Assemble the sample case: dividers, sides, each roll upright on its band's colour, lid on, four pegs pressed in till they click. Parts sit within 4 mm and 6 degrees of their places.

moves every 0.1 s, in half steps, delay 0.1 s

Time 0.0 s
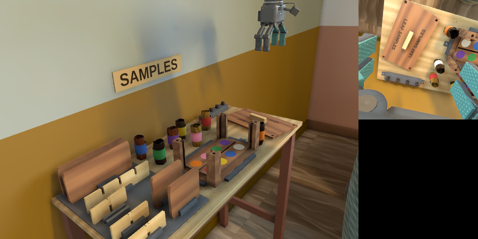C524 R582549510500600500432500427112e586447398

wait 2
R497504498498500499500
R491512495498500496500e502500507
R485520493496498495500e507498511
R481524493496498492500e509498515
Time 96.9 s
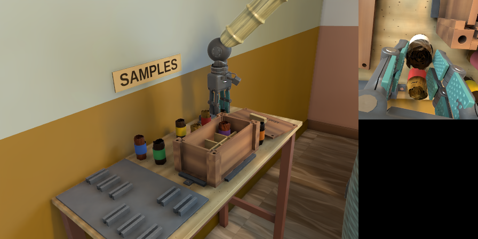C524 R535603506501600500419501441039e619469470

R500402497502490497500
R501402488502490497500e537468468
R506410469502490497500
R512422449502490497500
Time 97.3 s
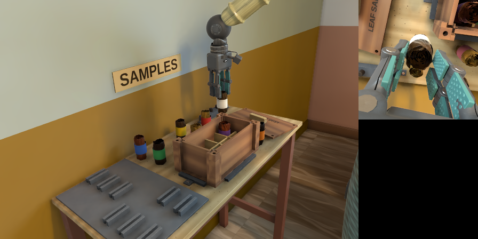C524 R536583505502600502424503435039e627462463

R515444425502490497500
R519468411501490496500
R522490406501488496500e523472457
R522504406501488498500e519476462
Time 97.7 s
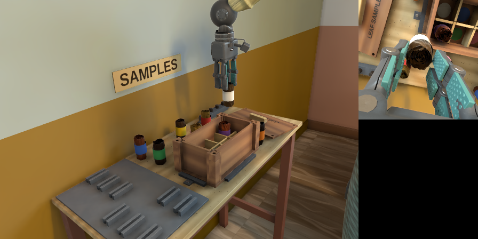C524 R539572489504600504429506430039e633453452

R521516408501490498500e510478465
R519520413500492497500
R512530441500494497500
R508532471500496497500
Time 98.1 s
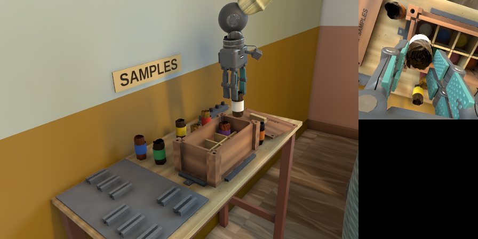C524 R544577469505600506435508425039e635448443

R503522490
hold
hold
hold
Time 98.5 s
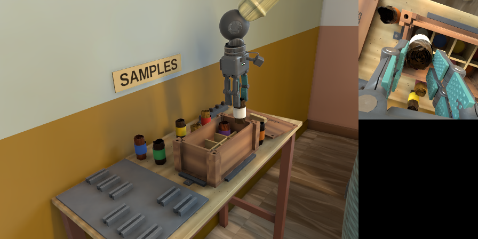C524 R544580468506600506435509424039e633448443

R500516500
R500534500500500503500
R500546500
R501550498e473514519
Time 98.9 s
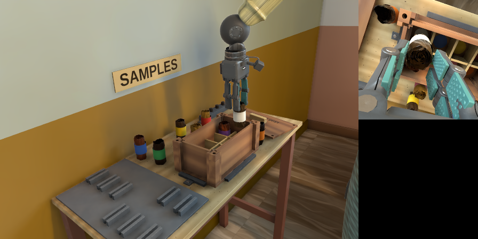C524 R544584468505600506435508424039e631448444

R500552497
R498552499
R498544499
R500534497
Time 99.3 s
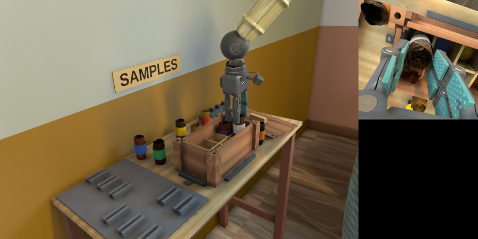C524 R544596468505600506435508424039e624451447

R501526498500498500500
R503522500
R502522501
R500520500
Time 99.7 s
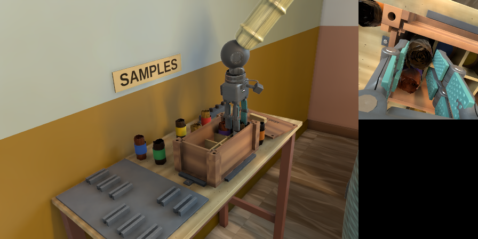C524 R545602468505600506436508424039e618453448

R500510500
R500502500
hold
hold
R498500499500500500505
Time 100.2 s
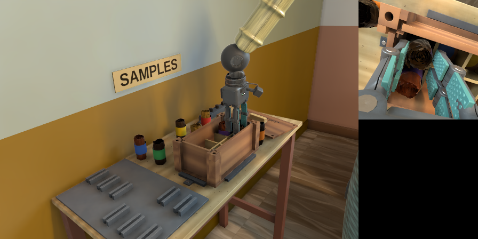C524 R545604468505600506436508424039e617454449

hold
hold
hold
R500488500
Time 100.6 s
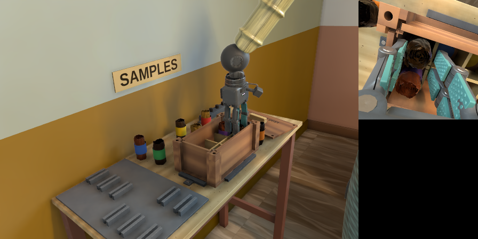C524 R545604468505600506436508424044e617454449

R500468500
R502454501500496500500e542490497
R504454501500488500500e551496506
R512466507498478499500e552502515
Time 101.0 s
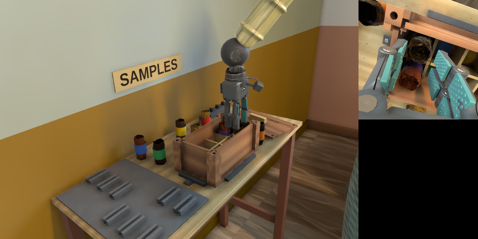C524 R545597468505600506438508422044e625452448

R520478513497470500500e554508524
R525488517497466500500e557514534
R529494518498464499500e556518536
R528498519498462499500
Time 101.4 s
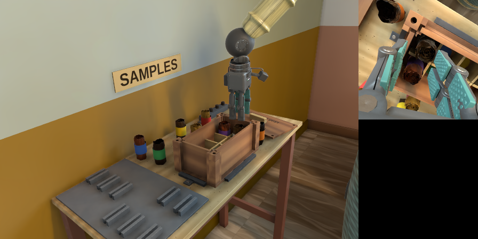C524 R549593471503600505457506410044e637455455

R529498518497464500500
R529500518497464500500
R531502519498464499500
R529504518498464499500
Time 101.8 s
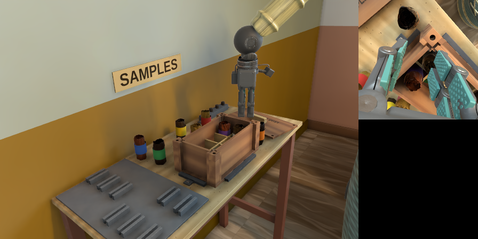C524 R555592475502600504479505402044e646458460

R529504518497464500500
R529504518497464500500e557534534
R528502519498464499500e554534532
R528502519498462499500
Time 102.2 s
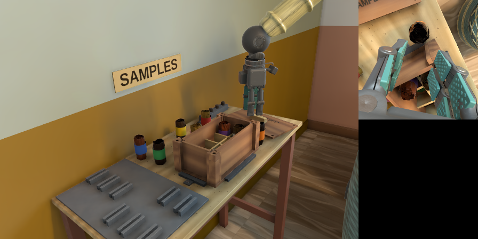C524 R561593479501600503506503400044e658465467

R529504518498464499500
R529504518500464500500
R529504518499464502500
R529504518497464500500e553540523
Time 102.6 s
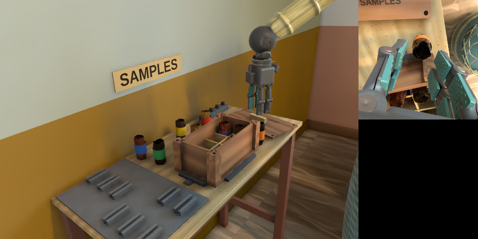C524 R568594483500600502537502407044e672474473

R529504518498466499500e547540521
R520502513498474499500
R509500505
hold
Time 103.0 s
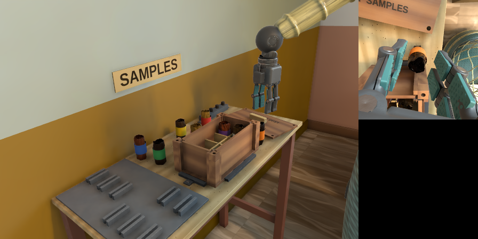C524 R574595487500600500555500416044e679480476

hold
R490512490500500500515
R482526481
R479542478
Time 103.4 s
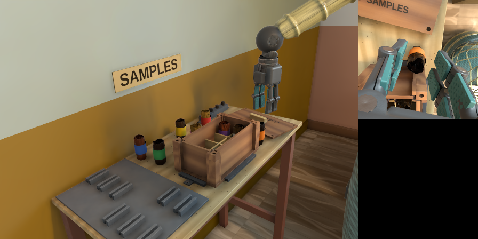C524 R573597485500600500556500417054e676479477

R482552478
R488550486500500500500e459506517
R495540494e476510514
R500522497e491508508
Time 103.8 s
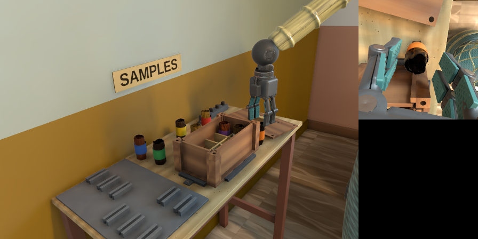C524 R569607482501600500556500417059e667480480

hold
R500498500
hold
R500500500500500500478
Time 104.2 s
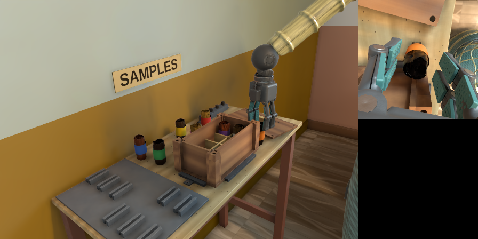C524 R569609482500600500556500417059e667480481

hold
hold
hold
R498496499
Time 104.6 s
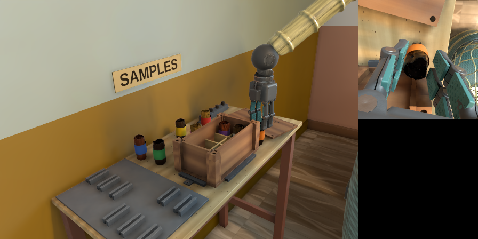C524 R569609482500600500556500417039e667480481

R498478499500504500500
R498454499500510500500
R500426497500522500500e529476472
R498408499498530499500e535470464
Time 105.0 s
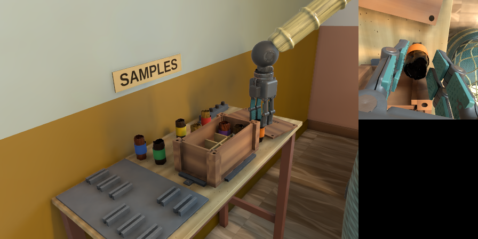C524 R569602482500600500551500414039e671477477

R498402499497534500500e533466457
R495402496497536500500e526464454
R481406488497536500500e504460455
R464414477498536499500e480456457
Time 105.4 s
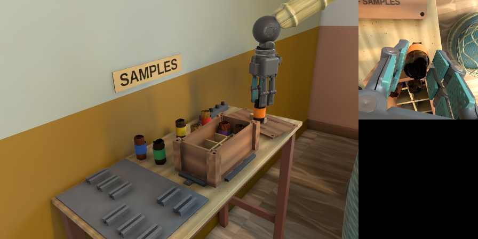C524 R569584481499600498531499405039e676472470

R446436466498536499500
R431458455497536500500
R421482449497536500500
R416498448497536500500
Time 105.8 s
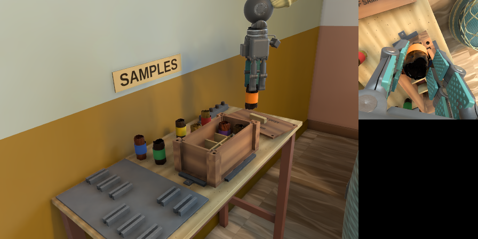C524 R557569473499600497501497400039e662459459

R416508448497536500500e404470474
R418510446496536502500
R418510446496536502500
R418510446497536500500
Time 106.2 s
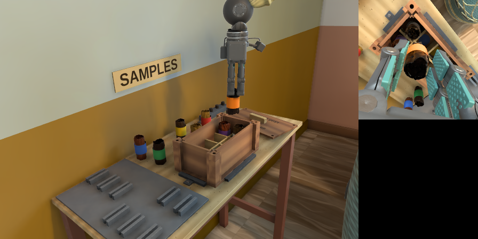C524 R541570463498600495478495403039e646454454

R416510445497536500500
R418512446498534503500e411488461
R420516450498534503500e413494463
R426524452498534503500e414498464
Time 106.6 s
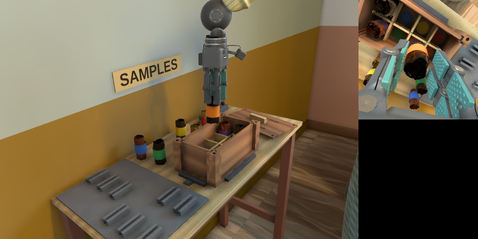C524 R521573450497600494450493414039e621449442

R446532466499526502500
R469536481499518502500
R489524494
R498508499499502502500
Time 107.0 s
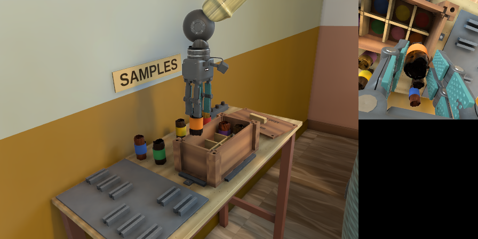C524 R511579444495600494436492424039e610450438

hold
hold
R500516500
R502534501
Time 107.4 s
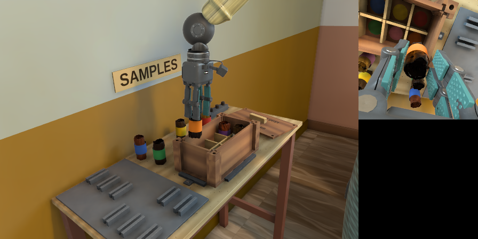C524 R511580444495600494436492424039e610450438

R502546501
R500550500499500502500
R501554498
R502552501
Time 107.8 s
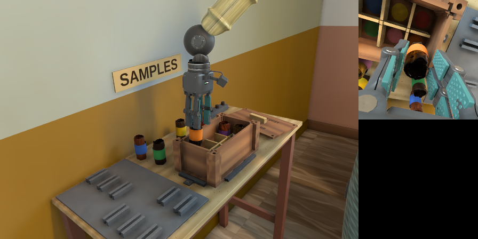C524 R511590444494600493436491424039e603453441

R500544500
R500534500
R501526498
R501524498
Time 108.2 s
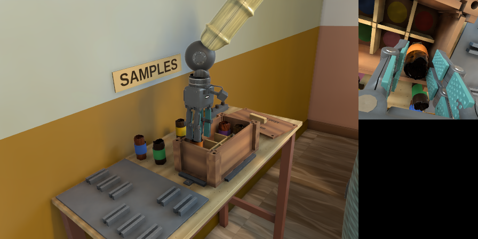C524 R511598444494600493436491424039e599455442

R500522497e487512507
R498520499
hold
hold
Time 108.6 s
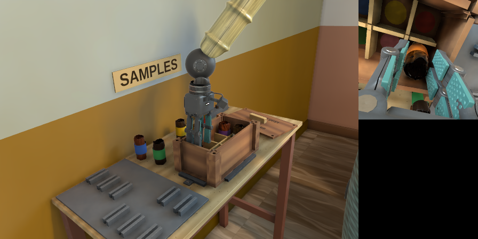C524 R511604444494600493436491424039e596457443

hold
hold
R500500500500500500504
hold
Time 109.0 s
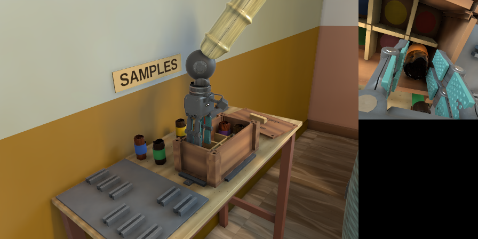C524 R511604444494600493436491424040e596458443

R498496499
R500480500
R498462499
R489450501501500498500
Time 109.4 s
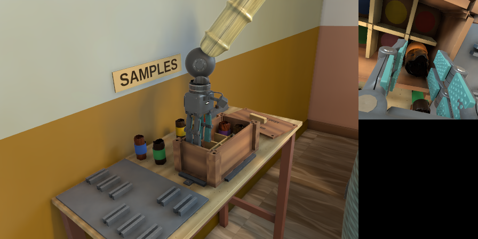C524 R511601444494600493436491424043e597457443

R473452509502500497500
R443472519504500495500
R416494526506500495500
R404510529506500495500e420538496
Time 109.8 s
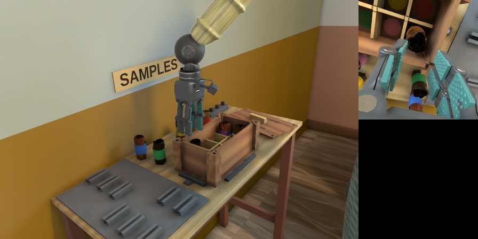C524 R500593448497600496436495424043e592457439

R408514527505500496500e422542500
R427512522505500496500e438536498
R449508516e455526496
R474504508e478512496
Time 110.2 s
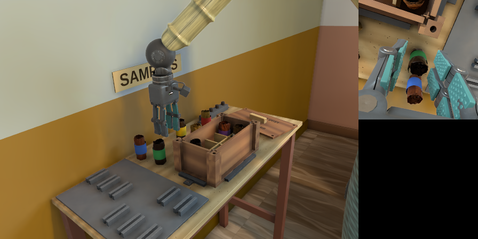C524 R484596452501600499436500423043e579465439

Re494502498
R500500500502500501500
hold
R498502499500500500514
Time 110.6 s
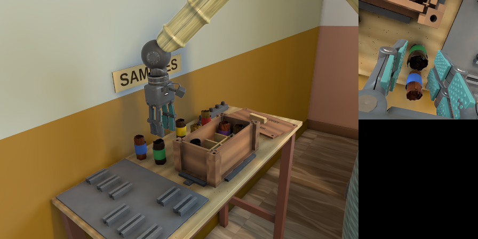C524 R483596453500600500436500423043e577465439

R489512504
R479524511
R475542513
R477554510502500501500
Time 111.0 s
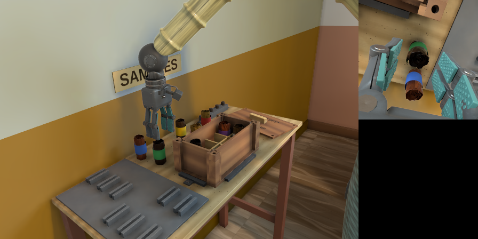C524 R480600454500600499436500424057e575468440

R485550506e471530511
R495540504
R500522500
hold
